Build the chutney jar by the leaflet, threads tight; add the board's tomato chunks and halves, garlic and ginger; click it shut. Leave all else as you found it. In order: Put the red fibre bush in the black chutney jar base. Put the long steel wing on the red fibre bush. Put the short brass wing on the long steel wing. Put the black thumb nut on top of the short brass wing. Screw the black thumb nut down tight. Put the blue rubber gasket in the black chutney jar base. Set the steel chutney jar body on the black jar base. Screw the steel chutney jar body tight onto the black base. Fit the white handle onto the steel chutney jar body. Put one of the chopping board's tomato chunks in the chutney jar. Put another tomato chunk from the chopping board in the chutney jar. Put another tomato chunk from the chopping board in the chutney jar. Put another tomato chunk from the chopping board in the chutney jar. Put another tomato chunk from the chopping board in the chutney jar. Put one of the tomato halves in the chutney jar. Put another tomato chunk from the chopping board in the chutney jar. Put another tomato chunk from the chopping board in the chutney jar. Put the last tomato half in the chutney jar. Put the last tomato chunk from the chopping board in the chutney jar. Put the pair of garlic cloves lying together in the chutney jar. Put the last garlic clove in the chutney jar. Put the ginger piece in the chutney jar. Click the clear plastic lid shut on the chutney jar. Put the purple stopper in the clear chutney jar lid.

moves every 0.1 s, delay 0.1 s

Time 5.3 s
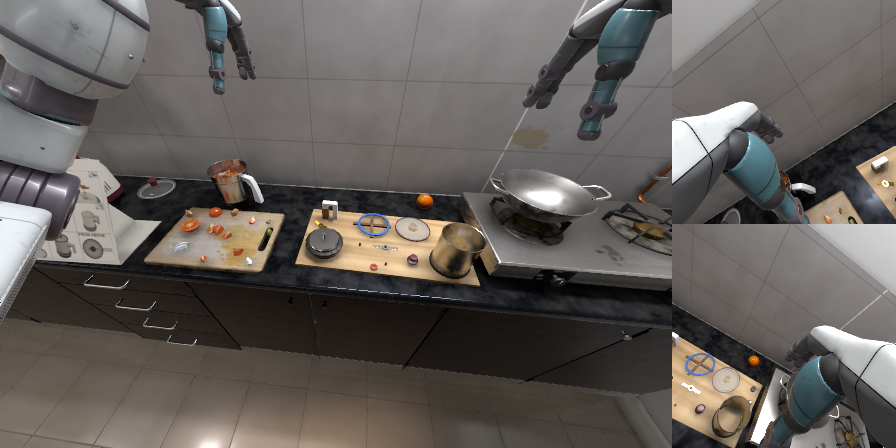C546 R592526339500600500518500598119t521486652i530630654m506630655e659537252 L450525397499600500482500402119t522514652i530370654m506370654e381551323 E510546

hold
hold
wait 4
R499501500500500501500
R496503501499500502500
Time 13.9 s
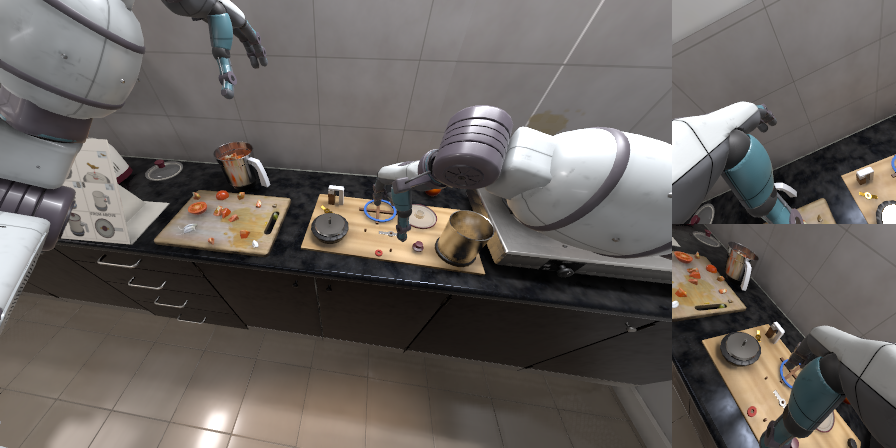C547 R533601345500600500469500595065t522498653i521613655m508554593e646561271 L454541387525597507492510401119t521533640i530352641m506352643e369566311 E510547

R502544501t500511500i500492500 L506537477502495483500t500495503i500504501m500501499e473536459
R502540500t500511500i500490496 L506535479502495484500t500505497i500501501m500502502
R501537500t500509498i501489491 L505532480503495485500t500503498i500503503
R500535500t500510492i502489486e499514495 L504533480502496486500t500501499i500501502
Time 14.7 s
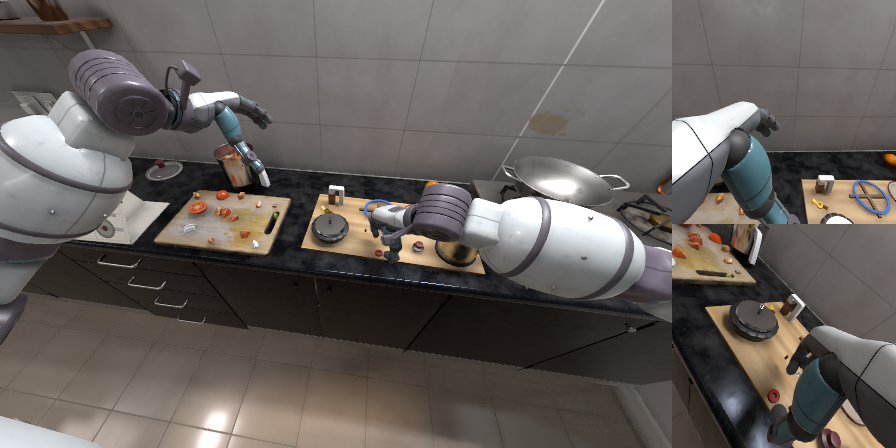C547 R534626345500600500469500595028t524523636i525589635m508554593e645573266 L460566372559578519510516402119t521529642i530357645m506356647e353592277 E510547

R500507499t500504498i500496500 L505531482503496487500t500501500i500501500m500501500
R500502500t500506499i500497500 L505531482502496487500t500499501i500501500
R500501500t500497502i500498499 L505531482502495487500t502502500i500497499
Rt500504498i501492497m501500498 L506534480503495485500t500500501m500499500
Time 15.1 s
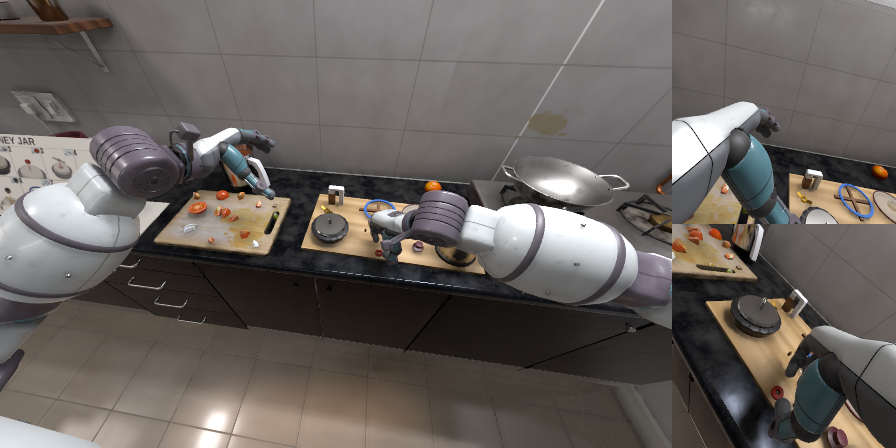C547 R534628345500600500469500595022t524527634i525585635m508554593e645575266 L463580364573563527521517404119t522526645i530358646m506357647e354608258 E510547

Rt500501500i500499500m501500500 L507537478503495484500
R500500500t500505499m500500501 L508540477503494483500t499500500
Rt501506499i501497500m500500499 L509544475504494482500
Rt500502500i500501500m500500501 L511547476504494482500e548544423
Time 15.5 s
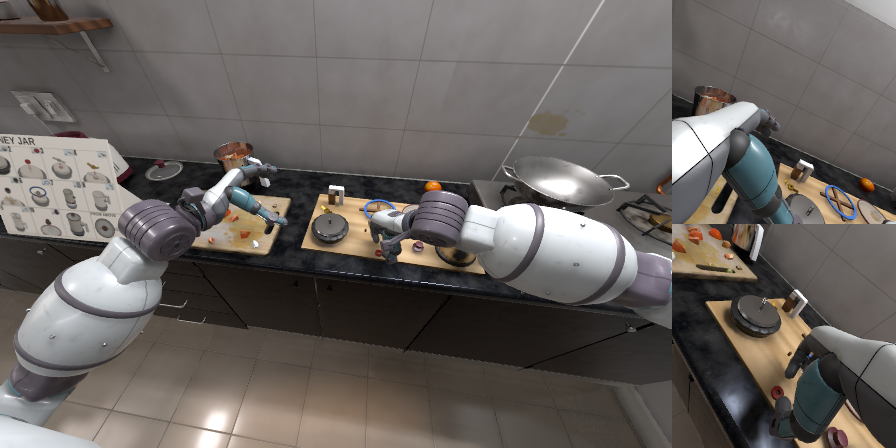C547 R534628345500600500469500595014t524533633i526581635m509554592e645575266 L466596354584541536532515407119t521527645i530357646m506357647e369630230 E510547

L514545483503495486500e541530441
L518542493501497492500e535521464
L520541502500499496500e529517483
L519537507
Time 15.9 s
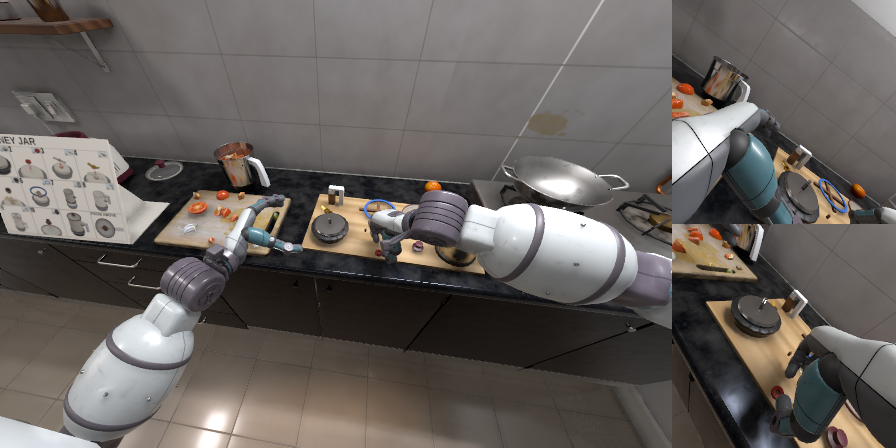C547 R534627345500600500469500595016t524532633i526584635m509554593e645574266 L474613352586531540538513408119t521526645i530357646m506357647e384640211 E510547

L513525506
L506510503
hold
hold
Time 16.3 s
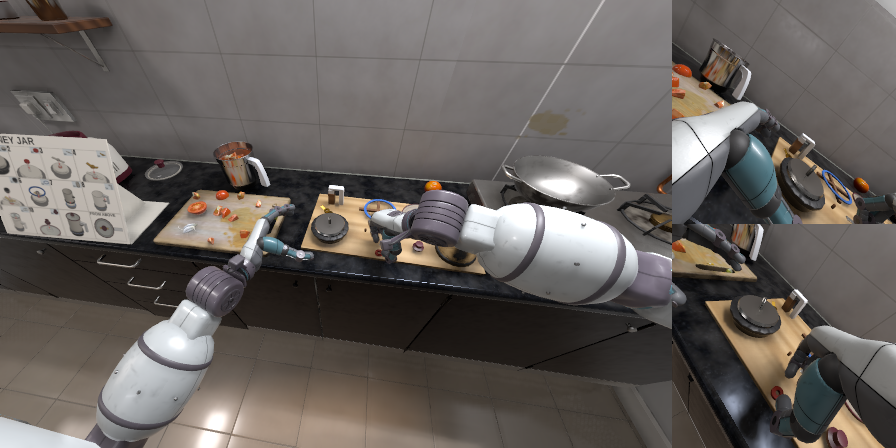C547 R534627345500600500469500595016t524532633i526584635m509554593e645574266 L476618353587531540538513408119t521526645i530357646m506357647e389643211 E510547

hold
hold
R500505500
R499509500 L500500500
R499511500
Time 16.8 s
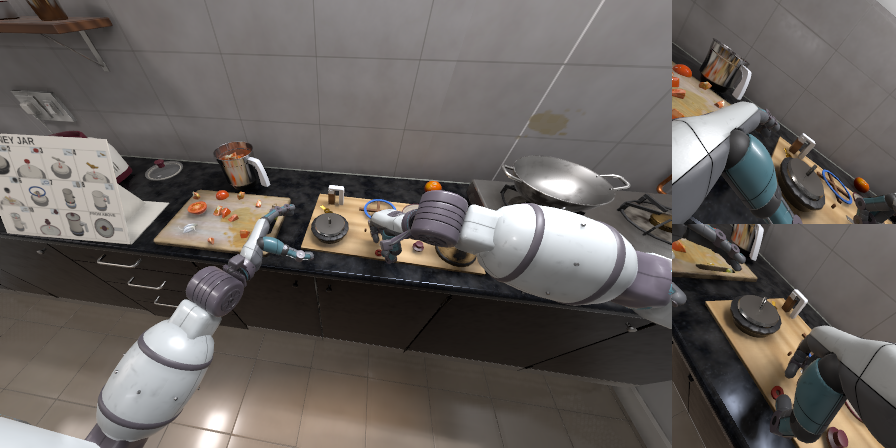C547 R534629345500600500469500595016t524532633i526584635m509554593e645575265 L476618353586531540538513408119t521526645i530357646m506357647e388643211 E510547

R500510500
R500509500
R500507500
R500504501
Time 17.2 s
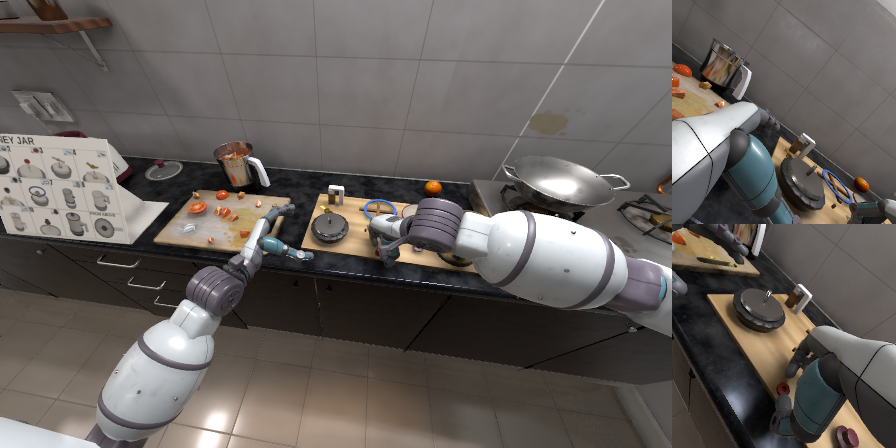C547 R534633345500600500469500595016t524532633i526584635m509554593e644577265 L476618353586531540538513408119t521526645i530357646m506357647e388643211 E510547

R500502500
hold
Ri500501501
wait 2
R500502500
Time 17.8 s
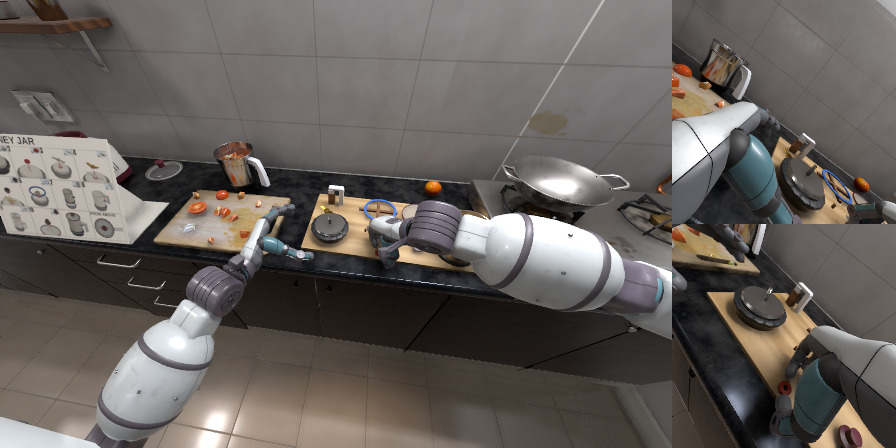C547 R534633345500600500469500595017t524532633i526584635m509554593e644578265 L476618353586531540538513408119t521526645i530357646m506357647e388643211 E510547

Ri499501501e500497501
R500503500
hold
hold
R500502500
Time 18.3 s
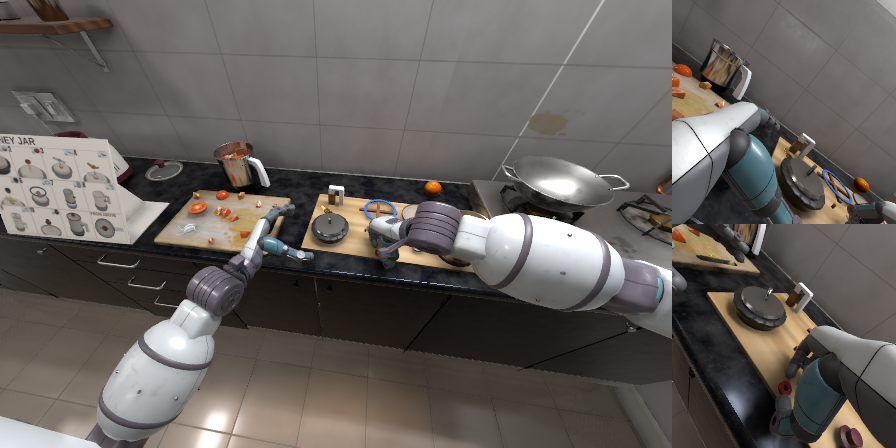C547 R534634345500600500469500595016t524532633i526583635m509554593e645577265 L476618353586531540538513408119t521526645i530357646m506357647e388643211 E510547

Rt500502500i500499501
Rt500505500i500496501
hold
Ri501495500
Rt500502500i501495500
Ri501495500
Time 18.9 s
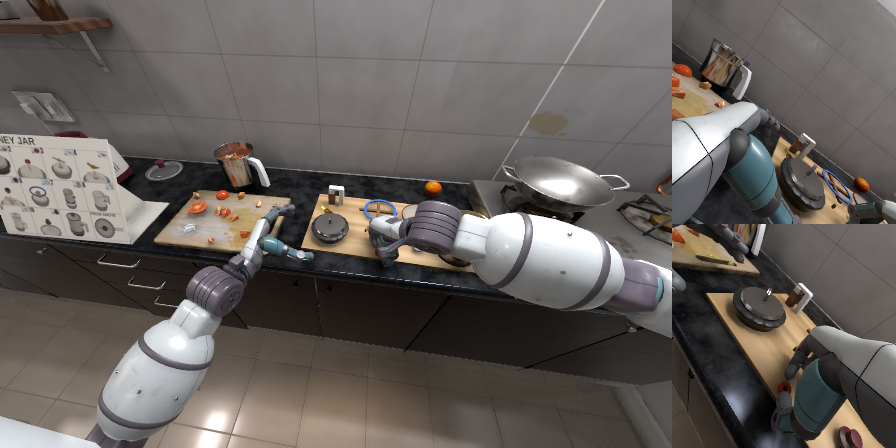C547 R534633346500600500469500595010t524537633i526580635m509554593e644577265 L476618353586531540538513408119t521526645i530357646m506357647e388643211 E510547

Rt500502500i500495500
Rt500502500i500495500
Rt500502500
Rt500499499i500499500
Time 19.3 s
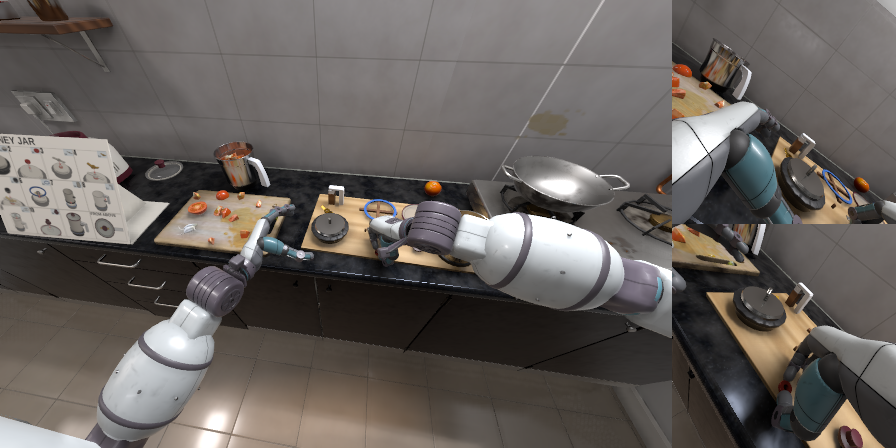C547 R534633346500600500469500595006t524538634i526576635m509554593e644577265 L476618353586531540538513408119t521526645i530357646m506357647e388643211 E510547

Rt500501499i500498499m500500497
Rm500499496
Rt500503499i500497499
Rm500500496
Rm500500496
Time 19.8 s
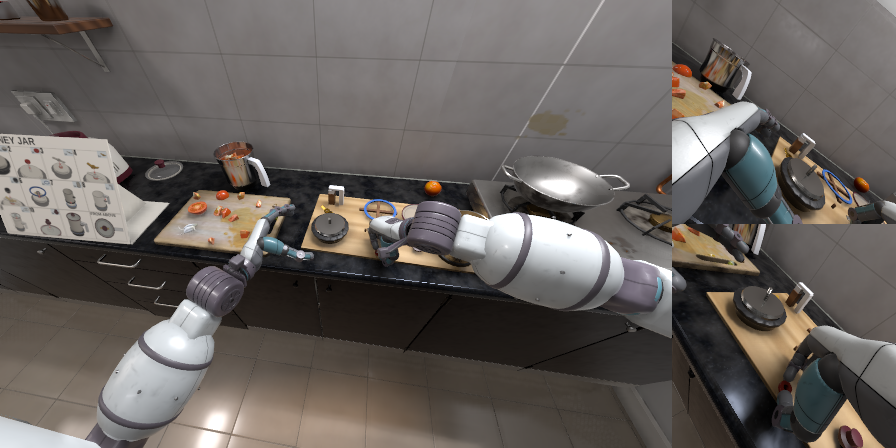C547 R534634346500600500469500595005t524539633i527575635m509554589e644577265 L476618353586531540538513408119t521526645i530357646m506357647e388643211 E510547

Rm500500496
Rm500500497
Rm500501497
R500498499
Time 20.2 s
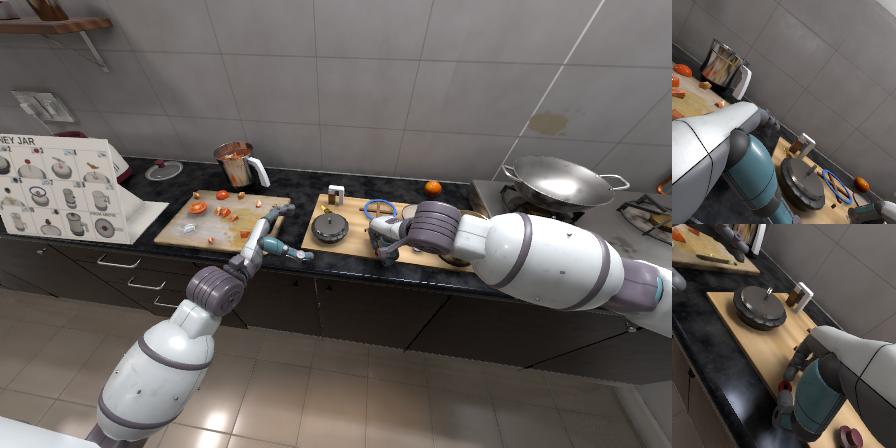C547 R534634346500600500469500595006t524539633i527576635m509554584e644577265 L476618353586531540538513408119t521526645i530357646m506357647e388643211 E510547

R500493499
R500490500
R499488501i500498500
R493486505
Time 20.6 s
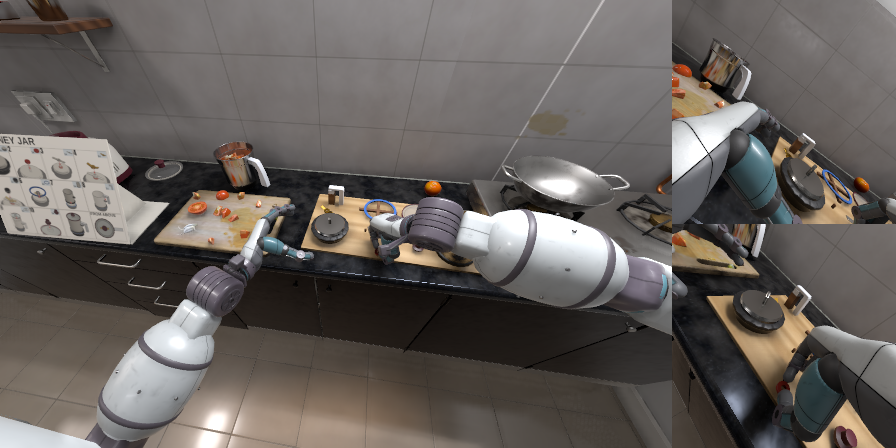C547 R533629346500600500469500595005t524539633i527574635m509555583e645576266 L476618353586531540538513408119t521526645i530357646m506357647e388643211 E510547

R484483510m500500501
R472478517500498500500e480493531
R463472522500496500500m500500502e473490538
R458468524500495500500e468488541
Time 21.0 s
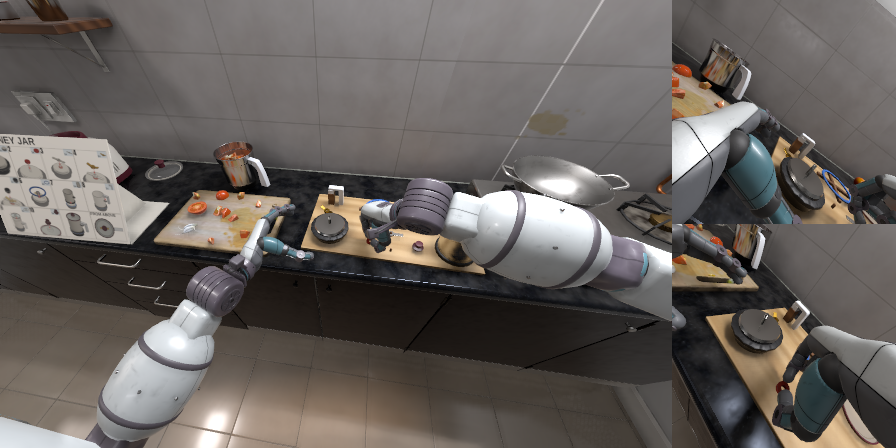C547 R521619353500600500466500594005t524539633i527574635m509555585e637573277 L476618353586531540538513408119t521526645i530357646m506357647e389643211 E510547

R457466524500494500500e466487540
R457468524500494500500e465486538
R459473524500495500500e465488534
R466491520501497500500e468497526
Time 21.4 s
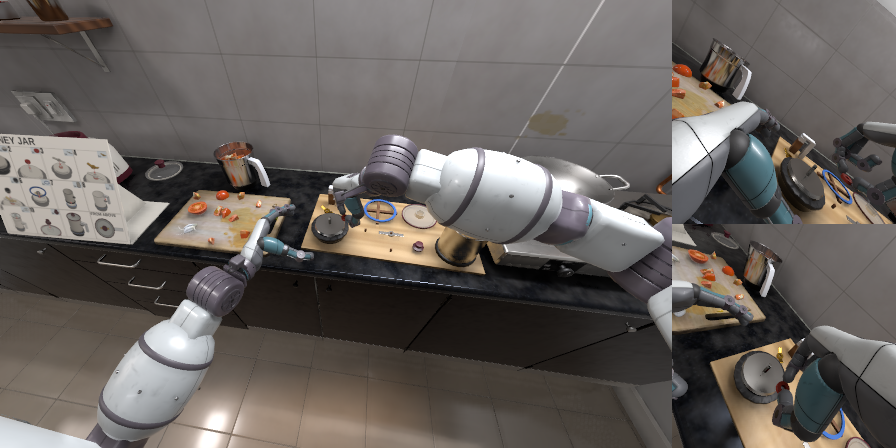C547 R505608362500600499459501591005t524539633i527574635m509555585e622568294 L476618353586531540538513408119t521526645i530357646m506357647e389643211 E510547

R474509515e477506516
R486513508
R496507503
hold
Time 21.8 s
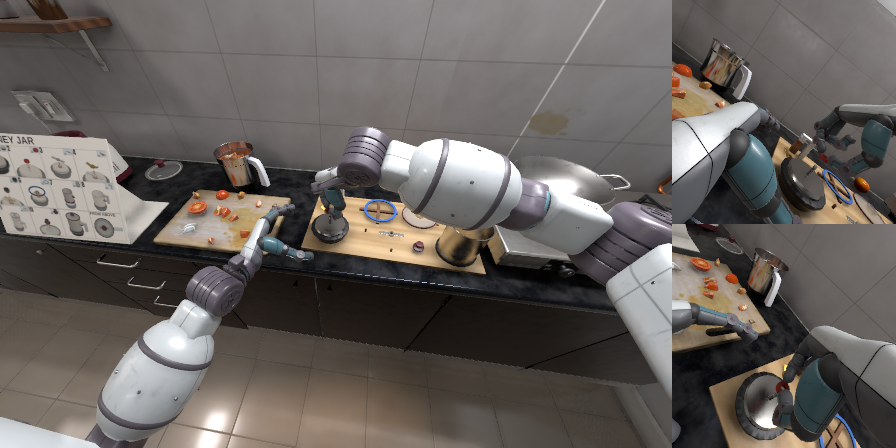C547 R498610366500600500458500591005t524539633i527574635m509555585e616569298 L476618353586531540538513408119t521526645i530357646m506357647e388643211 E510547

hold
hold
hold
R500506501500500504500
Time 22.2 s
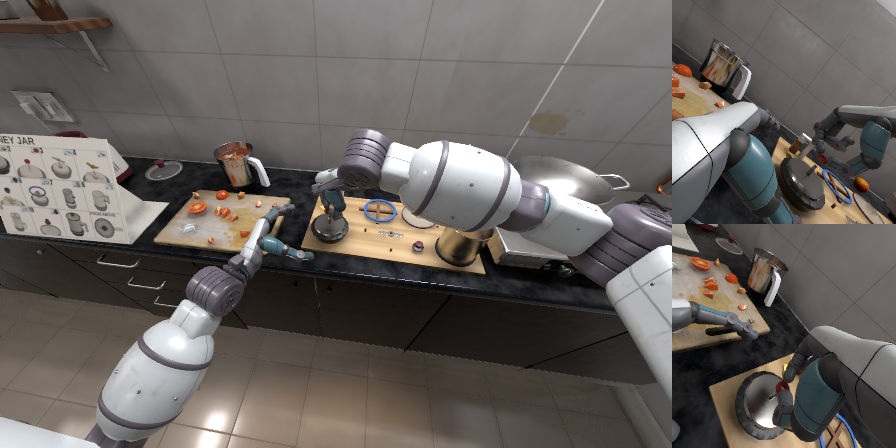C547 R498611366500600500458500591005t524539633i527574635m509555585e616569298 L476618353586531540538513408119t521526645i530357646m506357647e388643211 E510547

R501511502501500507500
R503512501501500507500
R502509501
R500508500
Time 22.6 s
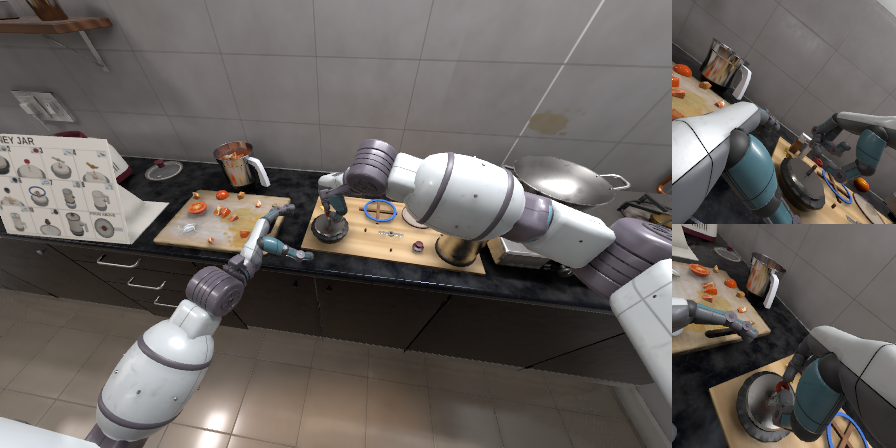C547 R498615367492600501458495591005t524539633i527574635m509555585e618574294 L476618353586531540538513408119t521526645i530357646m506357647e388643211 E510547

R499508500501500501500
R499509500
R500512500500500500500
R500513500
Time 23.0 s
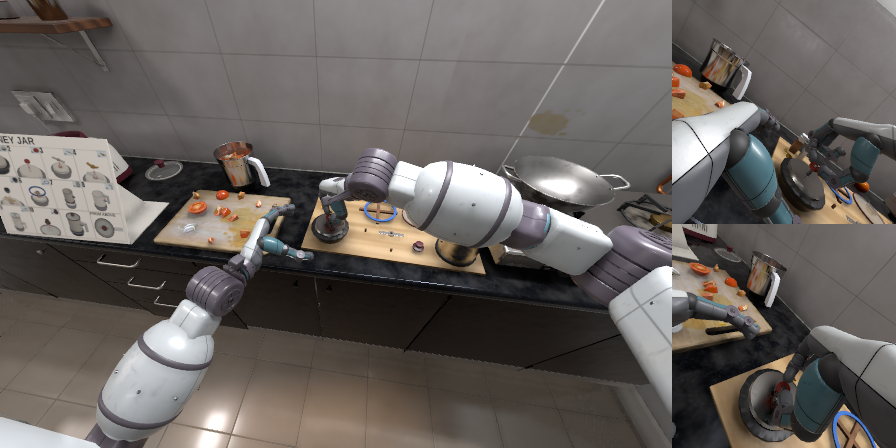C547 R498619367492600502458495591005t524539633i527574635m509555585e619577293 L476618353586531540538513408119t521526645i530357646m506357647e388643211 E510547

R500513500
R500508500
hold
hold
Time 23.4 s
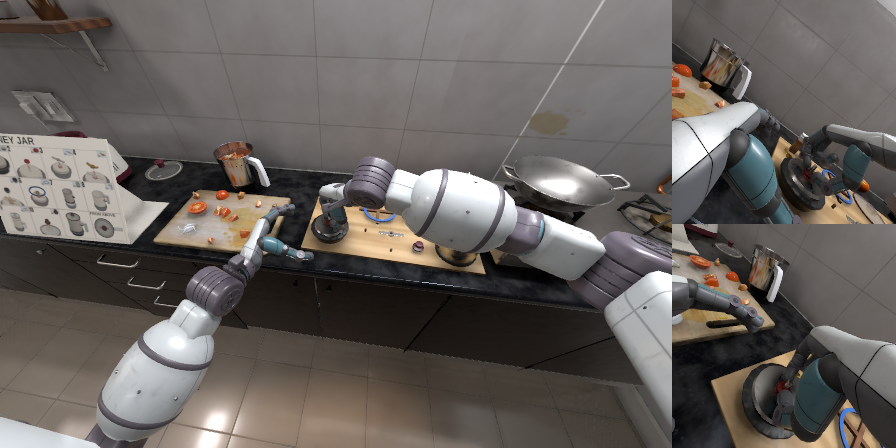C547 R498622367492600502458495591005t524539633i527574635m509555585e618579292 L476618353586531540538513408119t521526645i530357646m506357647e388643211 E510547

Rt500502500
Rt500501500i500499500
Rt500499500i500501500
hold
Rt500498500i500502500
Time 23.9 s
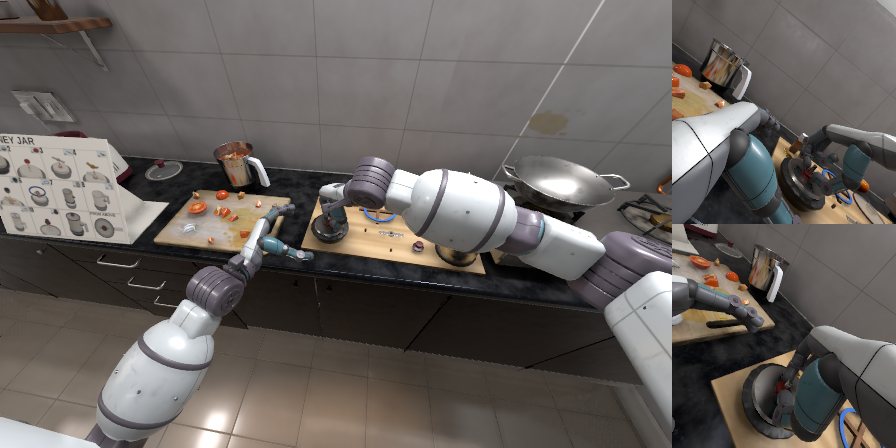C547 R498622367492600502458495591005t524539633i527575635m509555585e618579292 L476618353586531540538513408119t521526645i530357646m506357647e388643211 E510547

Rt500497500i499505500m500500503
Rt500498500m500500505
Rt500499500m500500506
Ri500501500
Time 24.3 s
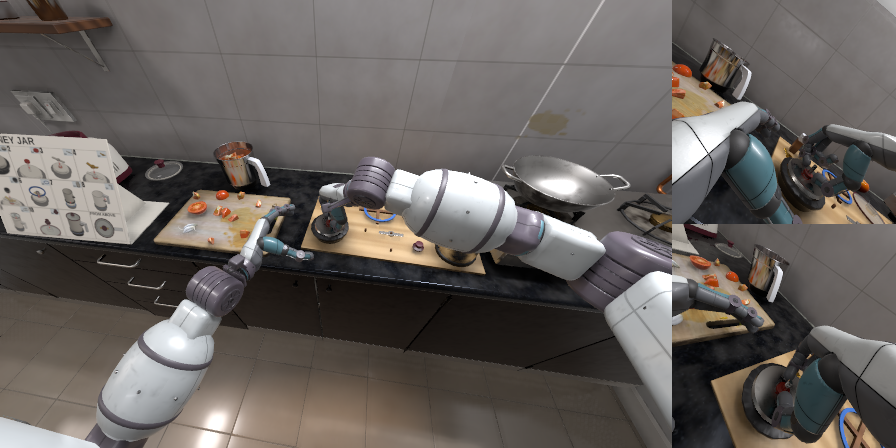C547 R498622367492600502458495591010t524537633i526579635m509555590e618579292 L476618353586531540538513408119t521526645i530357646m506357647e388643211 E510547

Rm500500503
hold
hold
R500487500t500497501i499504500e501490503
R502475500t500496501i499505500e503484504
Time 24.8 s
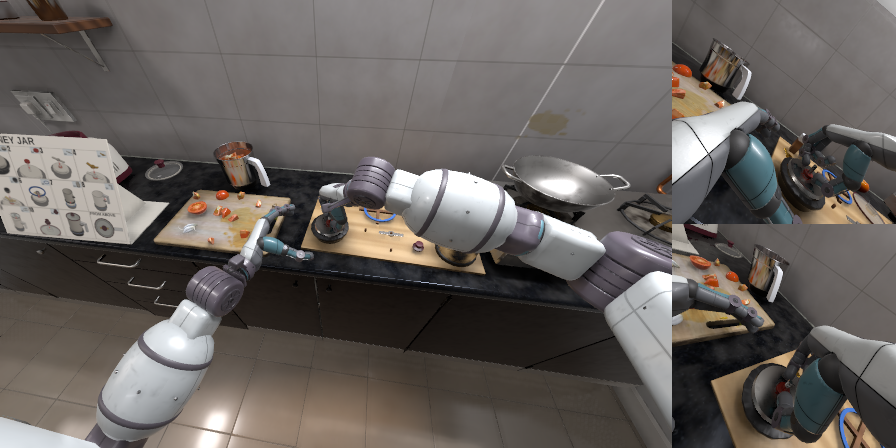C547 R498621367492600502458495591011t524536633i526580635m509555592e619578293 L476618353586531540538513408119t521526645i530357646m506357647e388643211 E510547

R511472500t500496500e510483499
R522480498499502500500e516488492
R535492497499514499500e519495487
R545504496498528498500e516502486
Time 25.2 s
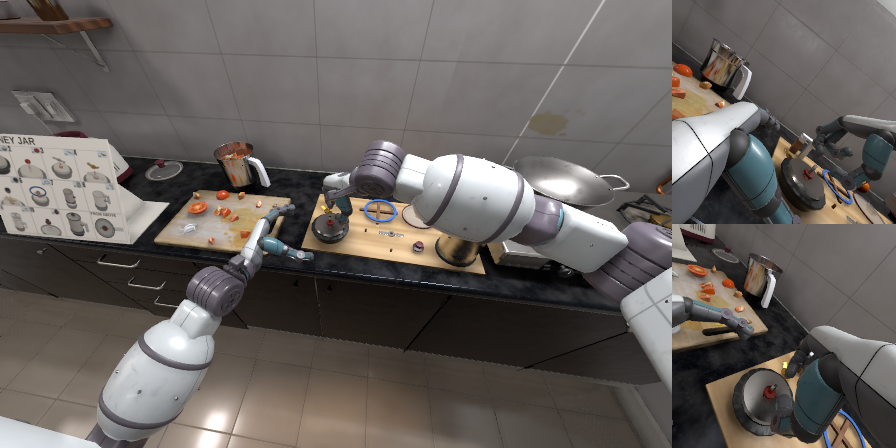C547 R507612367492600502466495594017t524532633i525584635m509555593e624573290 L476618353586531540538513408119t521526645i530357646m506357647e388643211 E510547

R549512495498537497500e511508488
R549513496498540496500e506508491
R549516496497540496500e502509494
R549515497497539496500e501509496
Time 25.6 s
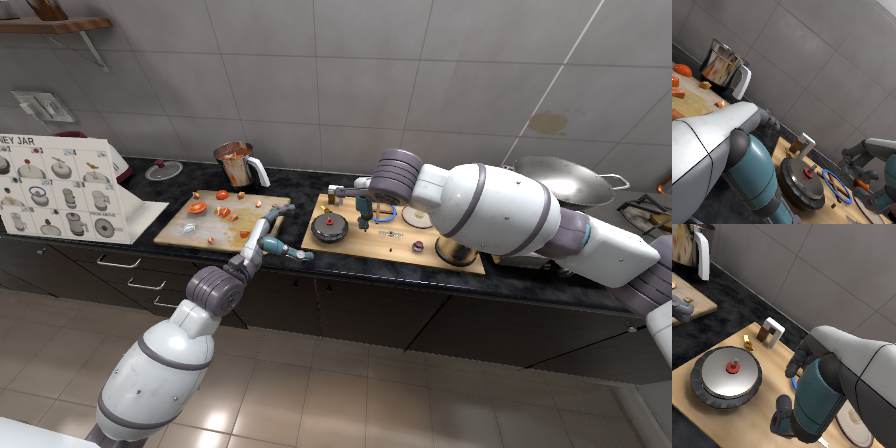C547 R525617365496600502513499599017t524532633i525584635m509555593e628576285 L476618353586531540538513408119t521526645i530357646m506357647e388643211 E510547

R547518497498530496500e504509492
R541519497499520497500e509507488
R528522498499510498500e508506488
R514524498e504508492
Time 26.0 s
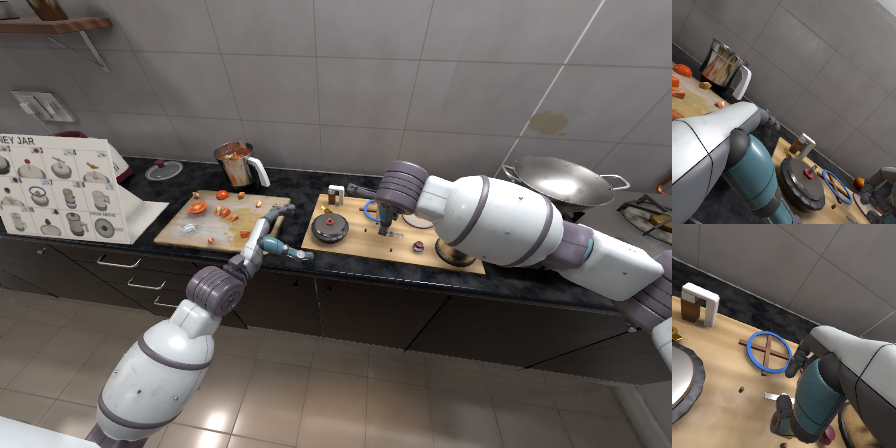C547 R544624363499600500550500587017t524532633i525584635m509555593e631580280 L476618353586531540538513408119t521526645i530357646m506357647e388643211 E510547

R504515500
R500508500
hold
hold
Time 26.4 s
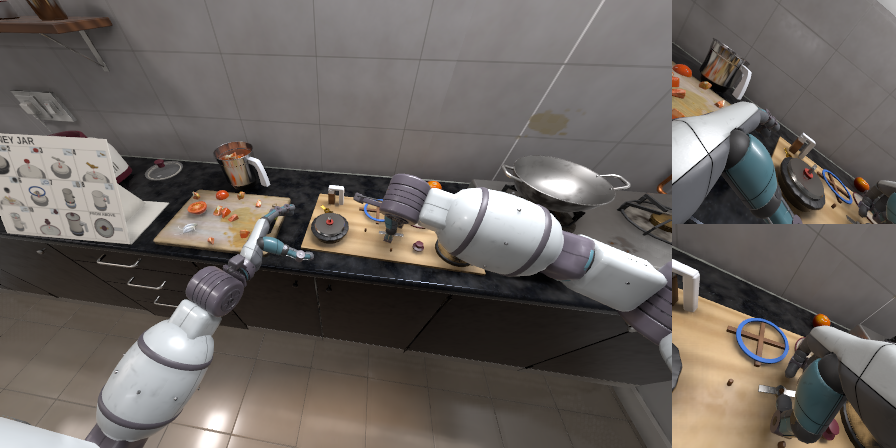C547 R546629363500600500550500587017t524532633i525584635m509555593e632581279 L476618353586531540538513408119t521526645i530357646m506357647e388643211 E510547

hold
R500505500
R501509500
R501511499
R500508500
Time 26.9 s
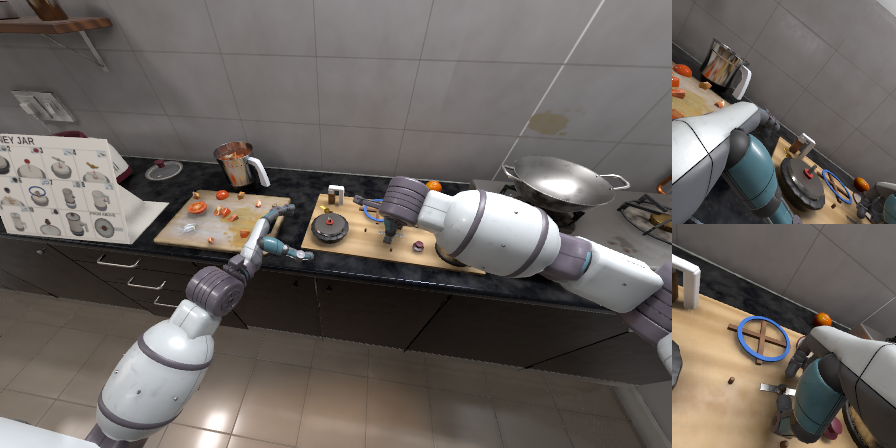C547 R546632362500600500550500586017t524532633i525584635m509555593e632582278 L476618353586531540538513408119t521526645i530357646m506357647e388643211 E510547

R500505500
hold
R499502500
hold
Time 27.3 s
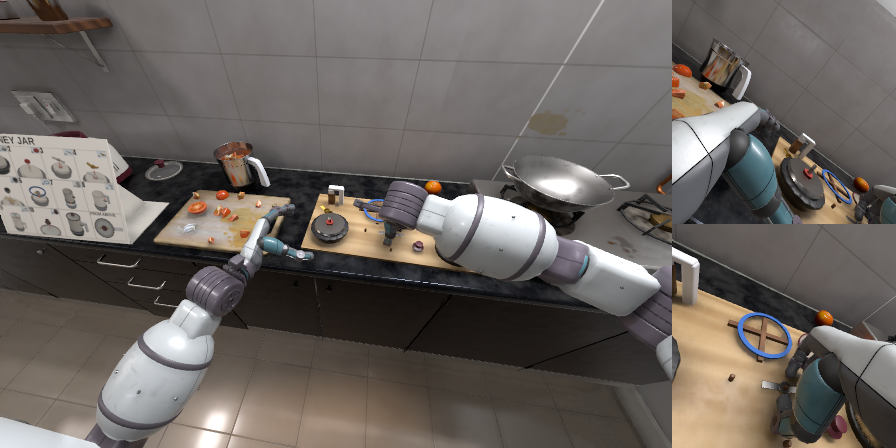C547 R546633363500600500550500586016t524532633i526584635m509555593e632583278 L476618353586531540538513408119t521526645i530357646m506357647e388643211 E510547

hold
Rt500503500i500497501
Rt500505500i500496501
hold
Ri501495500
Ri501495500
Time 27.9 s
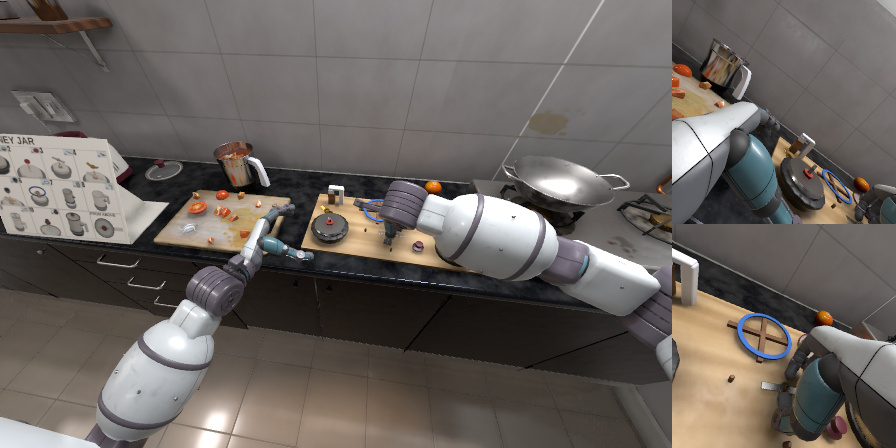C547 R546633363500600500550500586011t524537633i526581635m509555593e632583278 L476618353586531540538513408119t521526645i530357646m506357647e388643211 E510547

Rt500501500i500495500
Rt500501500i500495500
Rt500502500i500495500
Rt500503500
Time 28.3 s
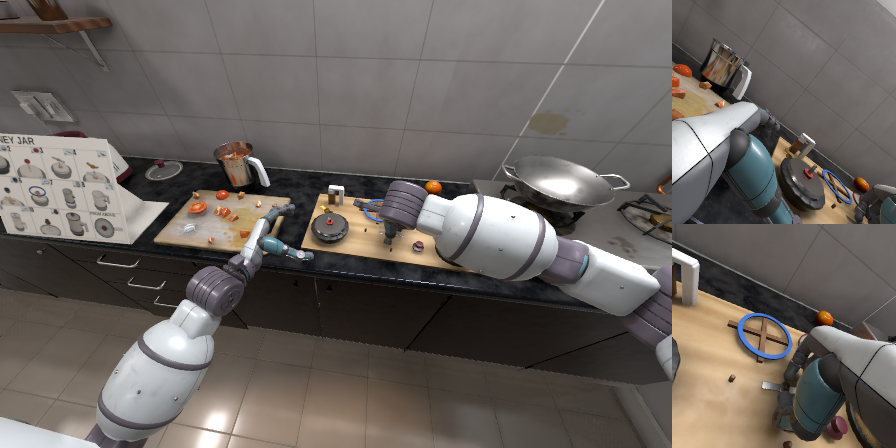C547 R546633363500600500550500586006t524538633i526576635m509555593e632583278 L476618353586531540538513408119t521526645i530357646m506357647e388643211 E510547

Rt500503500i500496500
Rt501500500i500496501
Ri500499500
Rt501502499i501498499m500500497
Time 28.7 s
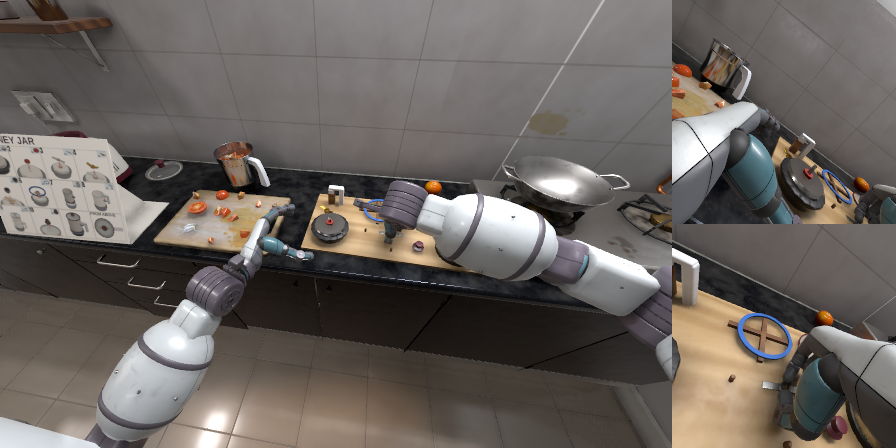C547 R546633363500600500550500586005t524539633i527574635m509555593e632583278 L476618353586531540538513408119t521526645i530357646m506357647e388643211 E510547

Rm500499496
Rt500504499i501497499
Ri500497499m500500496
Rm500500496
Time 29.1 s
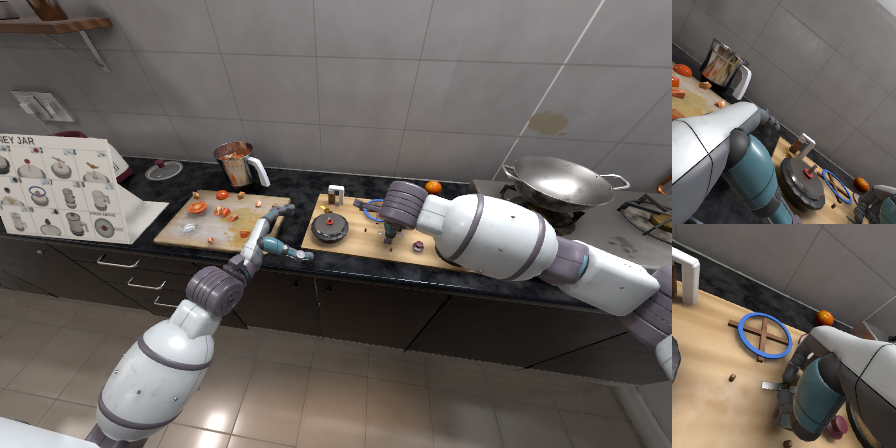C547 R546633363500600500550500586003t524540633i527574635m509554588e632583278 L476618353586531540538513408119t521526645i530357646m506357647e388643211 E510547

Rm500500496
Rm500500496
R500501500
R500500500
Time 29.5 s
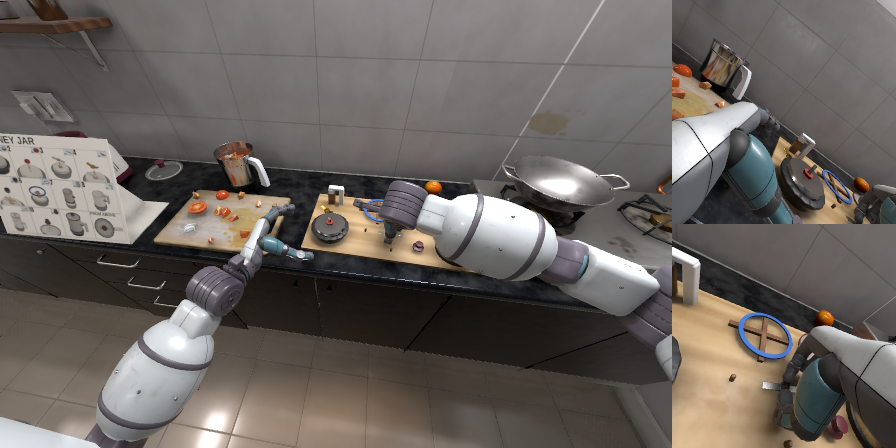C547 R546633363500600500550500586003t524540633i527574635m509554583e631583278 L476618353586531540538513408119t521526645i530357646m506357647e388643211 E510547

R500497501
R500493501
R500490500
R500489500t501504498i501496499m500501498
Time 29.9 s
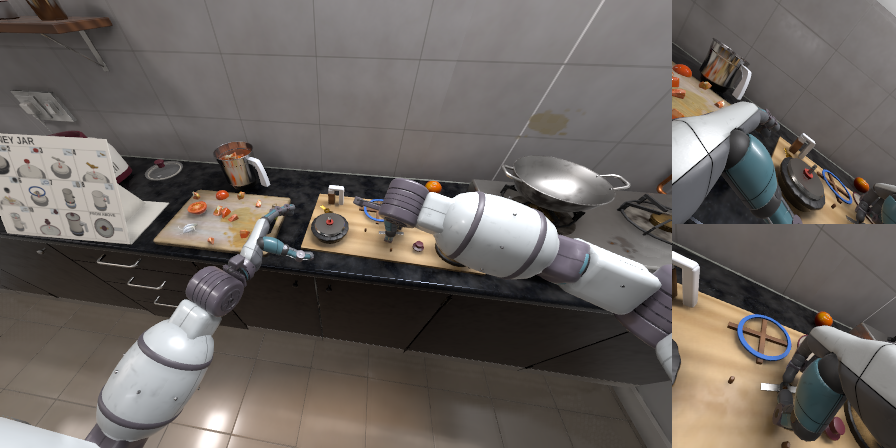C547 R546631363500600500550500587003t524540633i527573635m509554583e632582278 L476618353586531540538513408119t521526645i530357646m506357647e388643211 E510547

R500491500e501493502
R500494500
Rt500505498m500501498
hold
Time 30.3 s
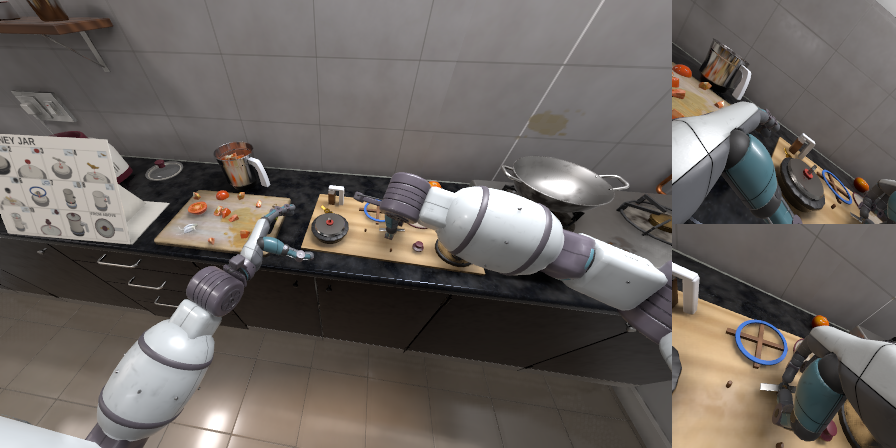C547 R546629363500600500550500587004t525540633i527573635m509555581e632581279 L476618353586531540538513408119t521526645i530357646m506357647e388643211 E510547

hold
hold
R484490502500497500500
R466480503500491500500
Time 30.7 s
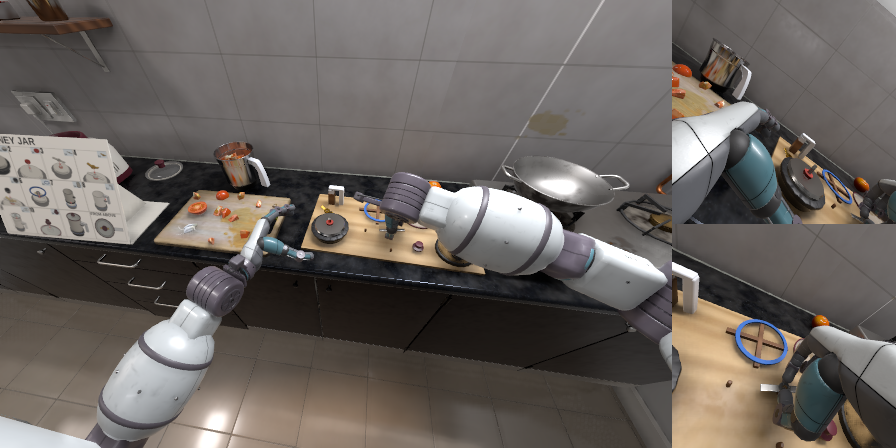C547 R541626363500600500547500588004t524540633i527573636m509556579e630581280 L476618353586531540538513408119t521526645i530357646m506357647e388643211 E510547

R452473504500478500500e485487521
R448472504500466500500e491481518
R448471503500460500500e493480515
R448472503500459501500e491481515
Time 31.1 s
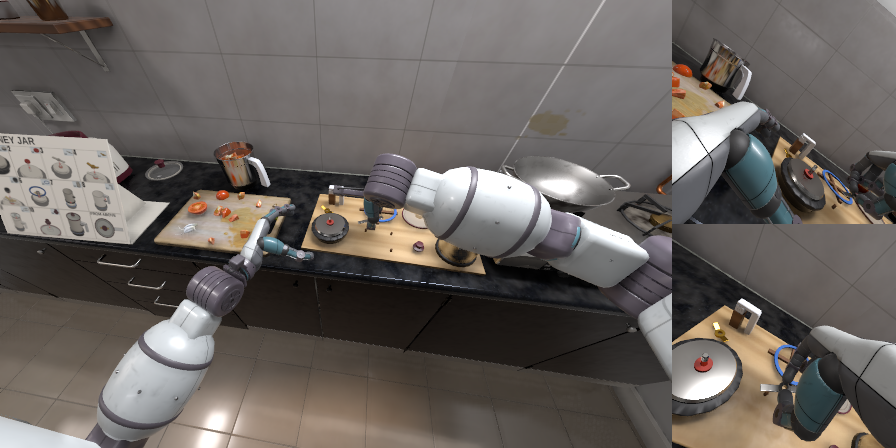C547 R523616365501600499508501600004t524540633i527573636m509556579e625574289 L476618353586531540538513408119t521526645i530357646m506357647e389643211 E510547

R447472504500459502500e489482516
R448478504500462502500e485486517
R457494503500476501500e481496516
R468509503500491501500e481506512
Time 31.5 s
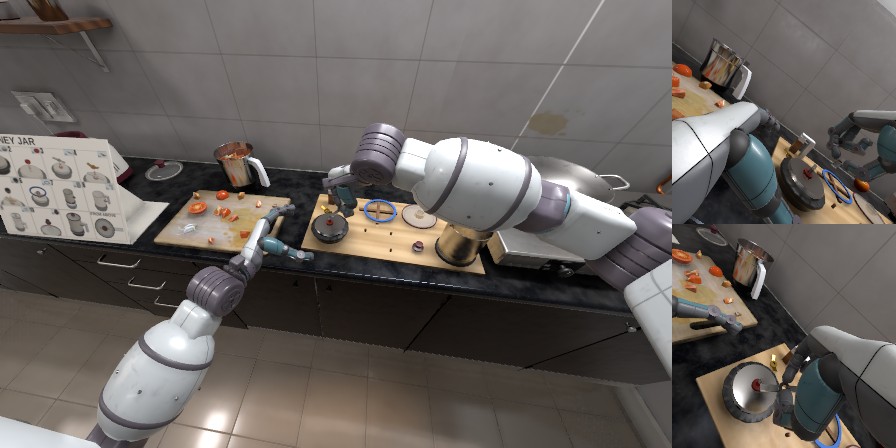C547 R502607367501600500459501591004t524540633i527573636m509556579e618568297 L476618353586531540538513408119t521526645i530357646m506357647e389643211 E510547

R483514501500498502500
R494506500
R501502500
hold
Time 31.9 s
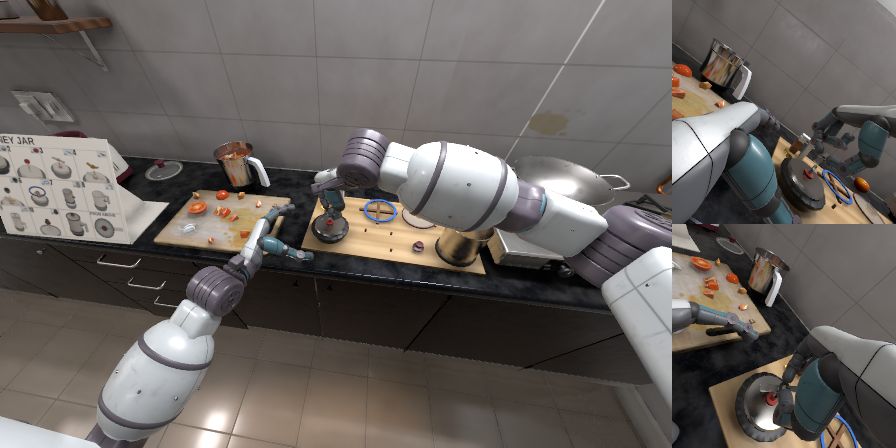C547 R498611367500600500458500591004t524540633i527573636m509556579e615571298 L476618353586531540538513408119t521526645i530357646m506357647e388643211 E510547

hold
hold
R501505500499500507500
R502509500499500513500
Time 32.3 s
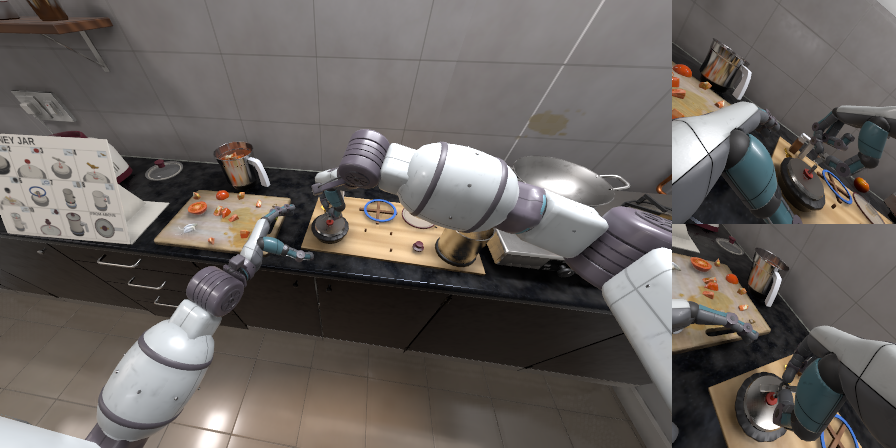C547 R498612367496600500458499591004t524540633i527573636m509556579e617572297 L476618353587531540538513408119t521526645i530357646m506357647e389643211 E510547

R504511500499500512500
R502508500499500509500
R500508500
R499508500
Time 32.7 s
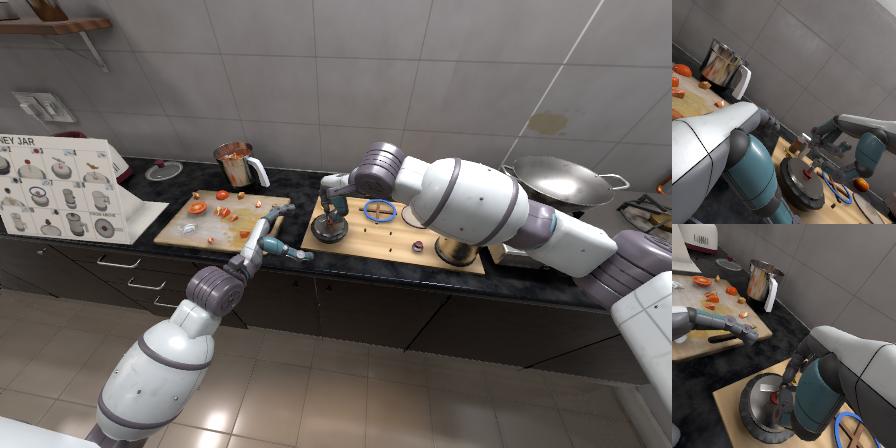C547 R498616367483599498458494591004t524540633i527573636m509556579e620578291 L476618353586531540538513408119t521526645i530357646m506357647e388643211 E510547

R499508500
R500509500
R500510500
R500511500
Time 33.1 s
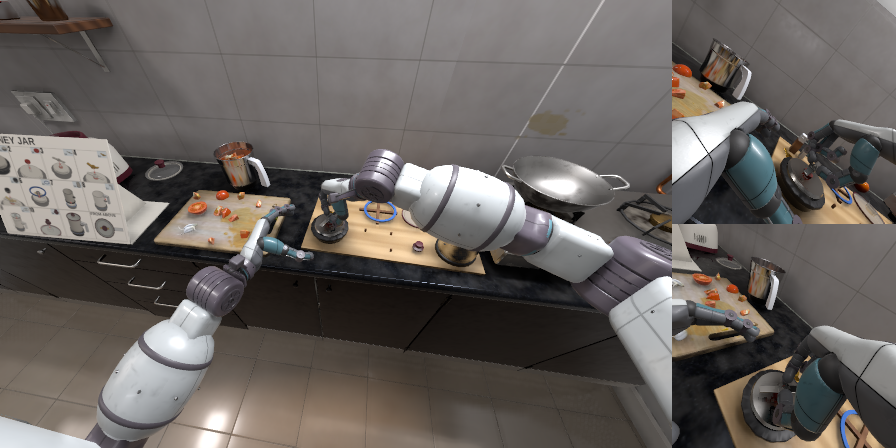C547 R498619367483599498458495591004t524540633i527573636m509556579e620581290 L476618353586531540538513408119t521526645i530357646m506357647e388643211 E510547

R500507500t501504499i501495497m500500499
R500503500
hold
hold
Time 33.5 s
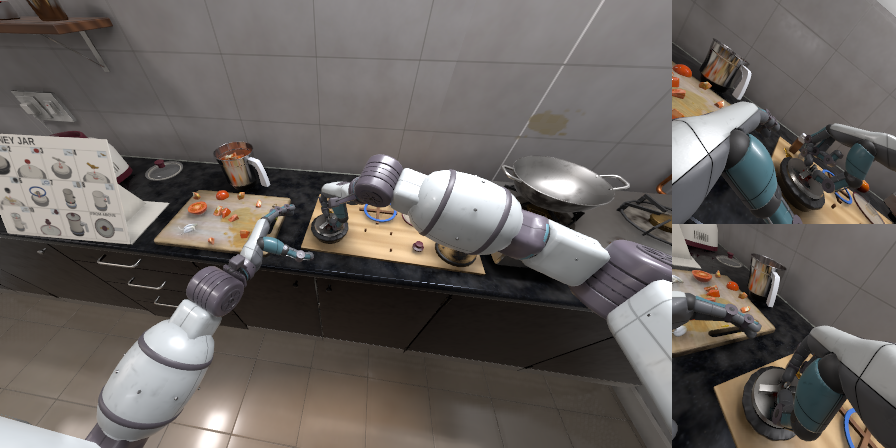C547 R498621367483599498458494591004t524540634i528573635m509556579e620582290 L476618353586531540538513408119t521526645i530357646m506357647e388643211 E510547

hold
Rt500502499i500498499
Rt499500500i500499500
Rt500499500i500501500
hold
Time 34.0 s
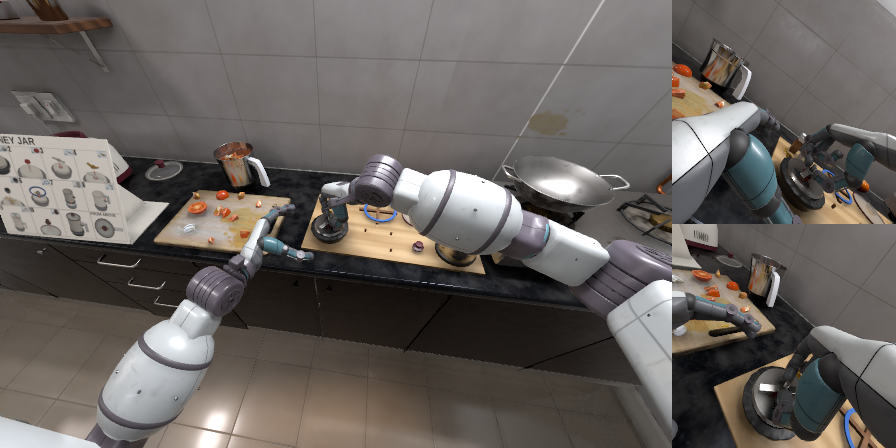C547 R498621367483599498458494591004t524540634i527573635m509556578e620582290 L476618353586531540538513408119t521526645i530357646m506357647e388643211 E510547

Rt500498500i500502500
Rt500497500i499505500m500499505
Rt500498500m500500507
Rt500499500m500500507
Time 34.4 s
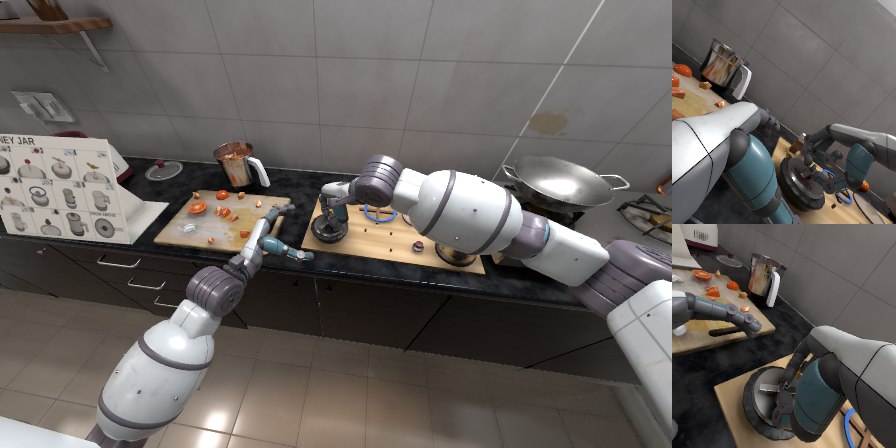C547 R498621367483599498458494591009t524537634i527578635m509555584e620582290 L476618353586531540538513408119t521526645i530357646m506357647e388643211 E510547

Rm500500507
Rm500499506
Rm500499506
hold
